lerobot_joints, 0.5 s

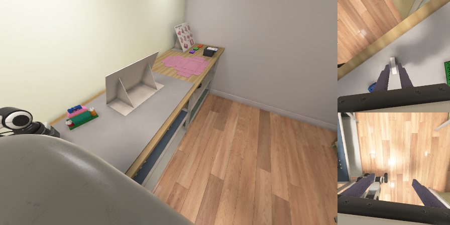R joints 114 80 -87 121 -72 111 -126, 331 -361 306, 0 0 -100, -16 -99 0, 128. L joints 74 129 -111 116 85 -56 -39, 113 569 37, 0 0 -100, 44 90 0, 28. Torso joints 397. Base. Head 30 46. Camera 140 40 568, 60 35 -72, 50 -87 0
{"right_j1.pos": 114.4, "right_j2.pos": 79.6, "right_j3.pos": -87.2, "right_j4.pos": 120.5, "right_j5.pos": -71.7, "right_j6.pos": 110.6, "right_j7.pos": -126.2, "right_grip.pos": 100, "left_j1.pos": 74.2, "left_j2.pos": 128.9, "left_j3.pos": -110.5, "left_j4.pos": 116.0, "left_j5.pos": 84.7, "left_j6.pos": -56.1, "left_j7.pos": -39.4, "left_grip.pos": 22, "t1.pos": 397.4, "forward.pos": 0.0, "left.pos": 0.0, "turn_left.pos": 0.0, "pan.pos": 29.9, "tilt.pos": 45.9}

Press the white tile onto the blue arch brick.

{"right_j1.pos": 114.4, "right_j2.pos": 79.7, "right_j3.pos": -87.2, "right_j4.pos": 120.5, "right_j5.pos": -71.7, "right_j6.pos": 110.6, "right_j7.pos": -126.2, "right_grip.pos": 100, "left_j1.pos": 74.4, "left_j2.pos": 127.3, "left_j3.pos": -113.3, "left_j4.pos": 114.9, "left_j5.pos": 83.4, "left_j6.pos": -53.5, "left_j7.pos": -38.5, "left_grip.pos": 22, "t1.pos": 397.4, "forward.pos": 0.0, "left.pos": 0.0, "turn_left.pos": 0.0, "pan.pos": 29.8, "tilt.pos": 45.9}
